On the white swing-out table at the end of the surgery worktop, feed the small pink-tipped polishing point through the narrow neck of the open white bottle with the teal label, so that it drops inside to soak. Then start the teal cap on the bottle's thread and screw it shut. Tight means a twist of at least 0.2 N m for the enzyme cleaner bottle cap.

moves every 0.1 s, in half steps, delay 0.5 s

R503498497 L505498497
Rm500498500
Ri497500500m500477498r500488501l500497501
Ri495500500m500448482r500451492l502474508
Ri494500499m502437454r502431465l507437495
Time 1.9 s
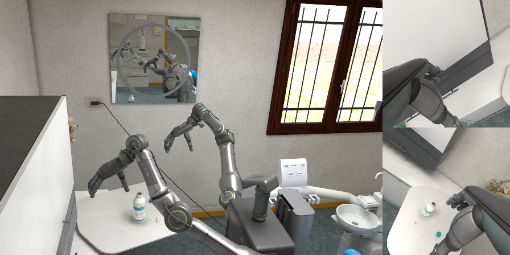C522 R496698659500600500402500481114t518487647i525624648m505625649r485625645l467623622e567700709 L428691541500600500598500519114t518513647i525376648m505376649r485375645l467377622e501699511

Rm503456450r503443437l509429461
Ri498502499m502482466r503475446l506456446
Rl501489459
Rm500499493l500501485
Rm500500494r500500498
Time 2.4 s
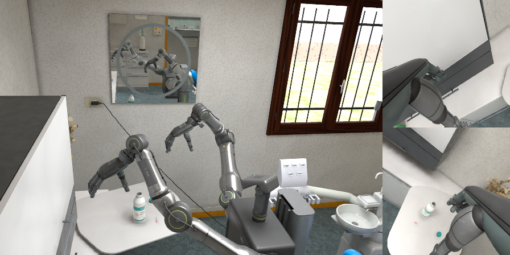C522 R496699659500600500402500481105t518487647i522624648m504596645r485604645l467614626e567700709 L428691540500600500598500519114t518513647i525376648m505376649r485375645l467377622e501699511

R502494499m500500496l501500498
R502490499l501500498e493498502 L502492499e501492502
R502482499e491490502 L505484497e501484502
R503474497l500501499e486484505 L505474497e501474502
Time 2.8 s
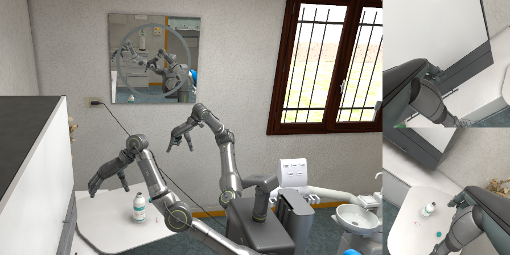C522 R496699659500600500402500481081t518487647i518620649m507552594r488548580l475545578e567700709 L428691540500600500598500519114t518513647i525376648m505376649r485375645l467377622e501699511

R503466497l500501499e491474504 L505468497e501468502
R503458497l500501499e491464502 L503460497e501458504
R503450497e493456502 L503450497e503450505
R502440499l500500499e502442499 L505442497e505440505
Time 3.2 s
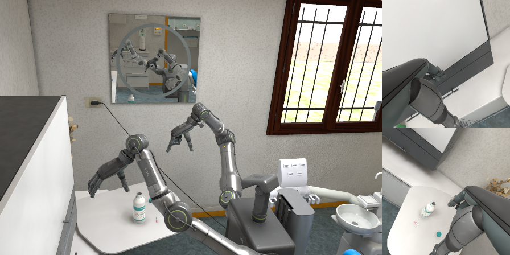C522 R496698659500600500402500481081t518487647i518621649m507552589r488548579l475545573e567700709 L428691540500600500598500519114t518513647i525376648m505376649r485375645l467377622e501698511

R502434499e515430492 L504434499e509430506
R503428497e525420486 L504430499e512424508
R505430497e515428490 L505432497e511428507
R505436497e502440499 L505438497e505436503
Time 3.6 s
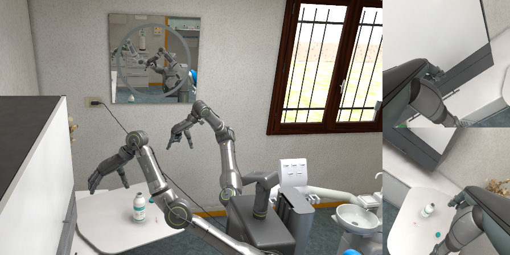C522 R496694659500600500402500481081t518487647i518621649m507552589r488548578l475546572e567695709 L428686540500600500598500519114t518513647i525376648m505376649r485375645l467377622e501694511

R503438497e498444499 L503440497e503440503
R501442498e493446502 L502442499e503442505
R502440499e496444501 L502442499e503440505
R505440497e496446501 L505440497e503440503
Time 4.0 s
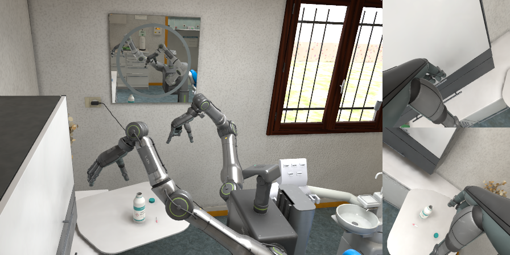C522 R496684659500600500402500481081t518487647i518621649m507552589r488548578l474546571e570684708 L427676541500600500598500519114t518513647i525376648m505376649r485375645l467377622e502683512

R505442497e491450504 L505444497e501444502
R503442497e494446500 L505442497e501442502
R503444497e491450504 L505446497e501444504
R502444499e491450504 L505446497e501446504
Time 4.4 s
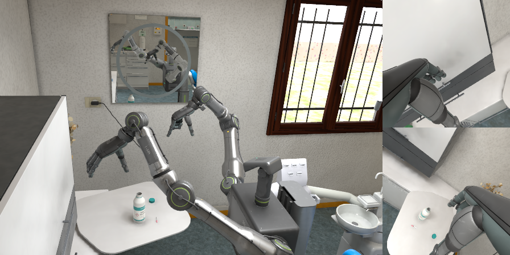C522 R496674659500600500402500481081t518487647i518621649m507552589r488548578l474546571e571673707 L427666540500600500598500519114t518513647i525376648m505376649r485375645l467377622e503673512

R502444499e488454505 L505446497e501446504
R503442497e496446501 L505442497e503442505
R503442497e496446501 L505442497e503440505
R505442497e493448502 L505444497e503442505
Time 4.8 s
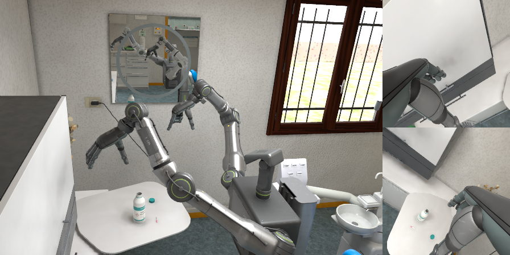C522 R496664659500600500402500481081t518487647i518621649m507552589r488548578l474546571e571664707 L428657540500600500598500519114t518513647i525376648m505376649r485375645l467377622e503664512

R505440497e496444501 L505442497e503440505
R503442497e493448502 L505442497e501442504
R502440499e498442499 L505440497e505438505
R503442497e496446501 L505442497e503440505
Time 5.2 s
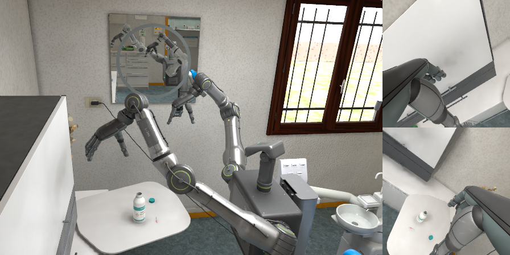C522 R496656659500600500402500481081t518487647i518621649m507552589r488548578l474546571e571656708 L427648540500600500598500519114t518513647i525376648m505376649r485375645l467377622e503655512

R503442497e493450502 L505444497e501442504
R505442497e493448502 L505442497e501442504
R502444499e489452503 L505446497e501444504
R502442499e496446501 L505444497e503442505
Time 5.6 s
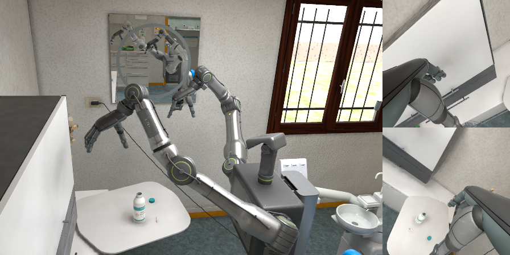C522 R496646659500600500402500481081t518487647i518621649m507552589r488548578l474546571e571646707 L427639540500600500598500519114t518513647i525376648m505376649r485375645l467377622e503646512

R503444497e491452504 L505446497e501444504
R505442497e491450504 L505444497e501444504
R505440497e493446502 L505442497e503440505
R505440497e493446502 L505442497e503440505
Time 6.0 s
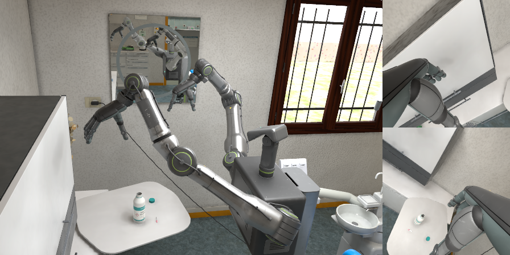C522 R496637659500600500402500481081t518487647i518621649m507552589r488548578l474546571e571637707 L428630540500600500598500519114t518513647i525376648m505376649r485375645l467377622e503637512

R503440497e496444501 L505442497e503438505
R503442497e493448502 L505442497e503440505
R503442497e491448502 L505442497e503442505
R505440497e496446501 L505440497e503438505
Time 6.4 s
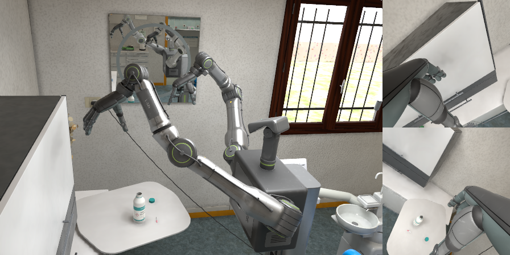C522 R496628659500600500402500481081t518487647i518621649m507552589r488548578l474546571e571628707 L427621541500600500598500519114t518513647i525376648m505376649r485375645l467377622e502628512

R505440497e496444501 L505440497e503438505
R505440497e496444501 L505440497e503438505
R505442497e488452505 L507444496e501444502
R503448497e474464512 L505450495e496452501
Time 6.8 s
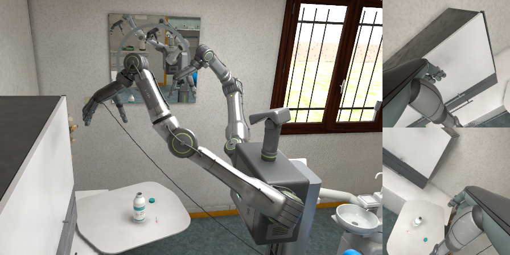C522 R496619659500600500402500481081t518487647i518621649m507552589r488548578l474546571e571619707 L427611541500600500598500519114t518513647i525376648m505376649r485375645l467377622e502619512

R502456499e460478518 L505458497e492462500
R501466498e465484513 L503468497e495470503
R502476499e479486507 L502478499e499476504
Re491490502 L505486497
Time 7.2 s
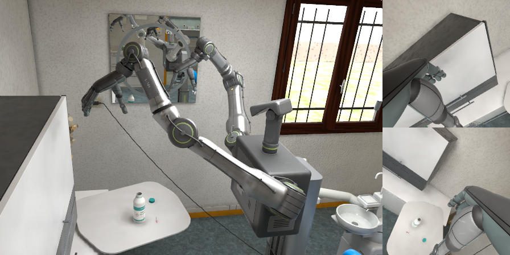C522 R496610659500600500402500481081t518487647i518621649m507552589r488548578l474546571e571610707 L427602541500600500598500519114t518513647i525376648m505376649r485375645l467377622e503609512

R507490498 L507490496
hold
hold
hold
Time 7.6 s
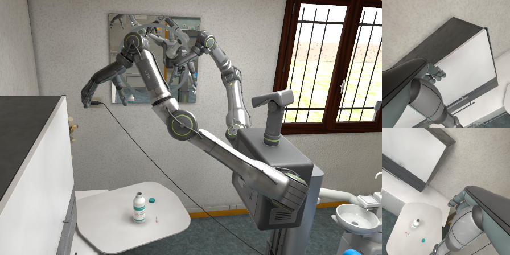C522 R496602659500600500402500481081t518487647i518621649m507552589r488548578l474546571e567604709 L428595540500600500598500519114t518513647i525376648m505376649r485375645l467377622e501603511

hold
hold
hold
hold
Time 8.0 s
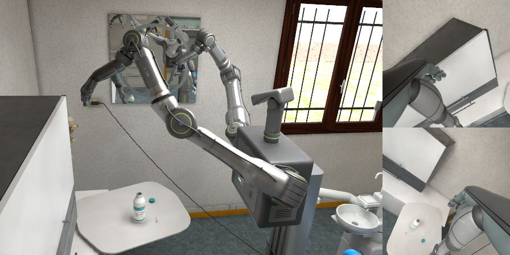C522 R496601659500600500402500481081t518487647i518621649m507552589r488548578l474546571e567603709 L427593541500600500598500519114t518513647i525376648m505376649r485375645l467377622e501601511

hold
hold
hold
hold
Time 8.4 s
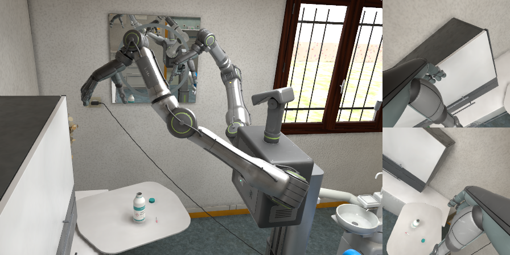C522 R496601659500600500402500481081t518487647i518621649m507552589r488548578l474546571e567603709 L427593540500600500598500519114t518513647i525376648m505376649r485375645l467377622e501601511

hold
hold
hold
hold
hold
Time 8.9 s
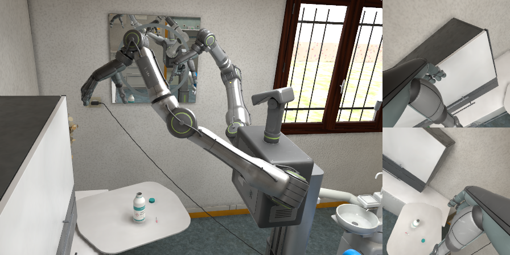C522 R496601659500600500402500481081t518487647i518621649m507552589r488548578l474546571e567603709 L427593540500600500598500519114t518513647i525376648m505376649r485375645l467377622e501601511

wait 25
R494520492503500497500t500506501i500497500
R483546487506498493500t500509501i500493500
R468580479509498488500t500511501i500492500e404556520
R457602474512496485500t500511500i500492499e407554514
R450618472515496483500t500511500i500492500e423546510
R452628472515496483500t500511500i500491500e440540507
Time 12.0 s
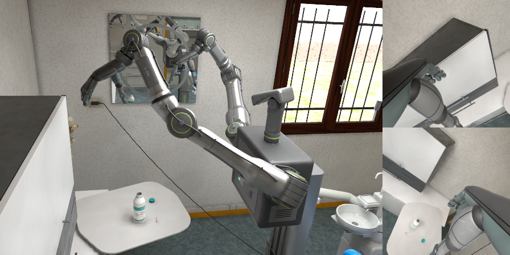C522 R496601659500600500402500481081t518487647i518621649m507552589r488548578l474546571e567603709 L427593540500600500598500519114t518513647i525376648m505376649r485375645l467377622e501601511

R458630472512496485500t500509497i500490495e430558508
R462632473512496487500t500510490i500490489e407586508
R461634475509496488500t500510484i500490485
R460638479509496488500t501509484i501491486
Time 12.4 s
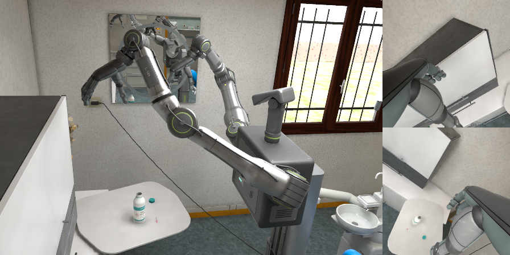C522 R492611657506600504402506480063t518500648i518610649m507552589r488548578l474546571e556609711 L428593540500600500598500519114t518513647i525376648m505376649r485375645l467377622e501601511

R462640481509496490500i501491491 L502500499
R465640482508496492500t501506495i501491496
R474638483507496496500t501508498i501494499
R479638484507496498500t501509499i501495500
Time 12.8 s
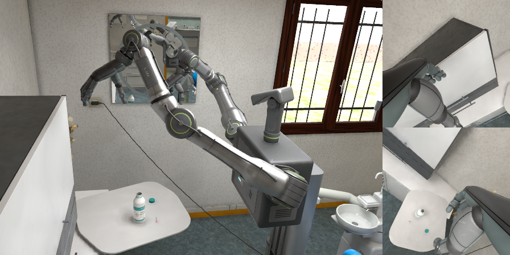C522 R484633654515598512404517479042t518514645i518596644m507552589r488548578l474546571e545617713 L427593540500600500598500519114t518513647i525376648m505376649r485375645l467377622e501601511

R483640487t501507500i501495500
R484642490503498503500t500501500
R487642494503498505500t500500501i500498500
R489642495503498505500t500501500
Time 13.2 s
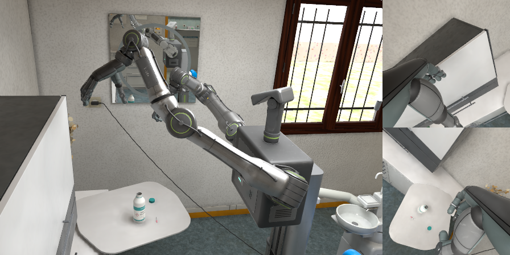C522 R477656651522596517406525478026t519524629i520584630m507552589r488548578l474546571e531634713 L427593541500600500598500519114t518513647i525376648m505376649r485375645l467377622e501601511

R492642498502498507500t500499500i500499500
R497642497502496509500t500502499i500496499m500500498r500500499l501500499
R500642500499496510500t500501500i499500500m500501500r500500501l501500500
R502642501499498510500t500503499i500498499m500501500r500500499l500500499
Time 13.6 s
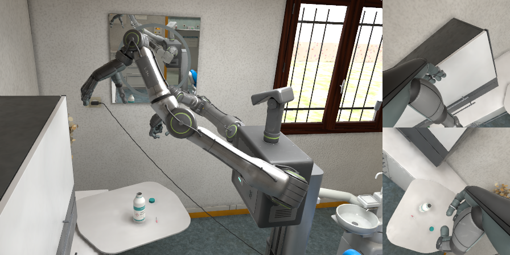C522 R473679649523595520407527477014t520533628i521578629m507552588r488548578l474546571e526652712 L428593540500600500598500519114t518513647i525376648m505376649r485375645l467377622e501601511

R502642501499498510500t500501500i500501500m500500501r500500501l500500501
R504644501499500512500m500500501
R504644501499500512500
R503644503500500515500
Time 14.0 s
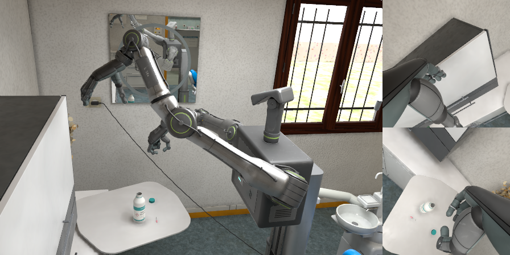C522 R471703649520596521406525476013t520533628i521576629m507551588r488548578l474546571e528673712 L427593541500600500598500519114t518513647i525376648m505376649r485375645l467377622e501601511

R504644501500500515500l500500499
R504644501500500515500
R504644499502502515500
R501644498502502515500
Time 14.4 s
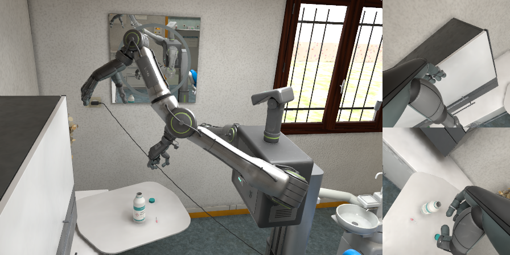C522 R470727649515597521405520475011t520535628i521576629m507552588r488548579l474546571e537696708 L427593541500600500598500519114t518513647i525376648m505376649r485375645l467377622e501601511

R499646496504502516500
R495646495505502514500
R491642494505504514500
R490636491505504514500
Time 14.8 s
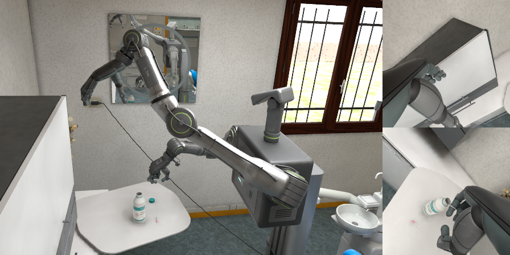C522 R470750650508598520404513475012t520535628i521577629m507552588r488548579l474546571e552719699 L427593541500600500598500519114t518513647i525376648m505376649r485375645l467377622e501601511

R490614491505504512500
R494588492506502510500
R495552495
R497526497
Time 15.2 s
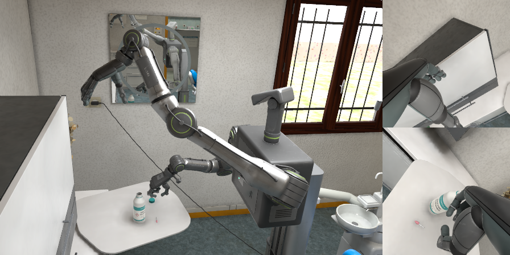C522 R469774649502598521403506476012t520535628i521577629m507552588r488548579l474546571e567738684 L427593540500600500598500519114t518513647i525376648m505376649r485375645l467377622e501601511

hold
hold
hold
hold
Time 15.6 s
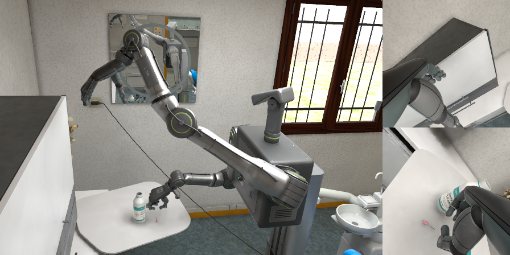C522 R467794648497597523402502479012t520535628i521577629m507552588r488548579l474546571e575748669 L427593540500600500598500519114t518513647i525376648m505376649r485375645l467377622e501601511

R502496499
R502498499
R502514494500502500500
R501534490
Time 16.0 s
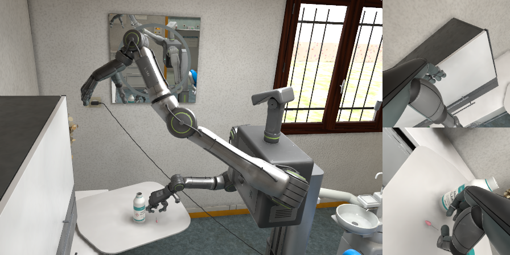C522 R467798648495597524402500479012t520535628i521577629m507552588r488548579l474546571e576750667 L427593541500600500598500519114t518513647i525376648m505376649r485375645l467377622e501601512

R502550486
R501554488500502500500
R501550490
R502544492499502502500
R502536494
R503532497
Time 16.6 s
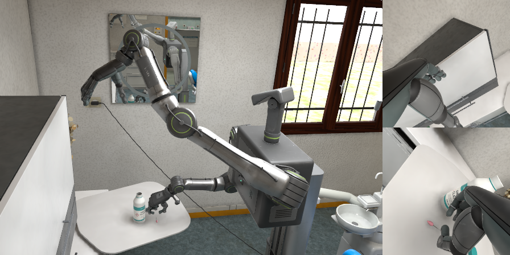C522 R466801647495597524402500480012t520535628i521577629m507552588r488548579l474546571e576751665 L427593541500600500598500519114t518513647i525376648m505376649r485375645l467377622e501601511

R502522499
R502510499
hold
hold
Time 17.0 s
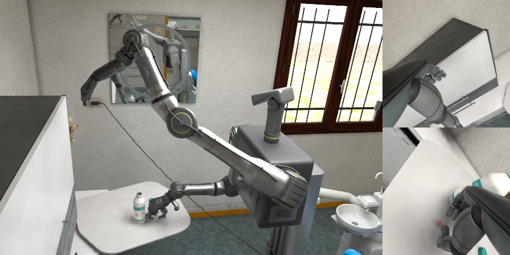C522 R466809646496597524402500481012t520535628i521577629m507552588r488548579l474546571e577753660 L427593540500600500598500519114t518513647i525376648m505376649r485375645l467377622e501601511

hold
hold
R502496499
R503494497
